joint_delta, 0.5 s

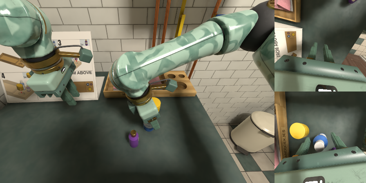R joints 128 22 -108 118 140 -113 37, 434 -129 68, 0 -34 -94, -100 -3 0, 70. L joints 143 30 -113 108 140 -88 173, 509 109 153, 11 -4 -99, -97 23 -11, 22. Torso joints 170. Base. Camera 227 -21 405, 70 -19 -69, -26 -97 0

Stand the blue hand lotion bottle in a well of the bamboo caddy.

R473500492502463513502500 B500500500
